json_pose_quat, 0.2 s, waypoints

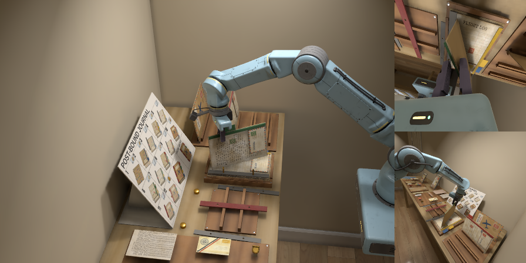R 666 -117 160, -7 19 -98, 40 -90 -20, 18. Base. Camera 455 1249 1240, 17 -78 -61, -98 -17 -5
{"arm": {"position": [0.666, -0.117, 0.160], "rotation": [0.098, -0.973, -0.207, 0.014], "gripper": 0.018}, "base": [0.000, 0.000, 0.000]}

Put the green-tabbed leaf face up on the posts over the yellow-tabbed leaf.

{"arm": {"position": [0.640, -0.131, 0.162], "rotation": [0.128, -0.970, -0.205, -0.012], "gripper": 0.017}}
